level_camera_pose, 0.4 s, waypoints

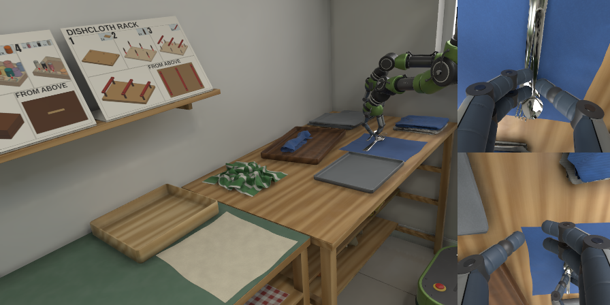R 676 506 1765, 2 100 -1, 70 -2 -71, 20, tips 0 -19 146, 12 18 146, -12 18 146. L 611 578 1596, 7 100 3, -71 3 71, 2, tips 0 10 145, 12 -9 147, -12 -8 147. Base. Camera 635, -4 35 94, 99 12 0
R669626691502600499570498429020t500500500i500500500m500500500 L653644649507600503429503571002t500500500i500500500m500500500 B500500500

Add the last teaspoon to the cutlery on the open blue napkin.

R669626691502600499570497429020t500501500 L654649650509600501434505575000t500495498i500503499m500504499
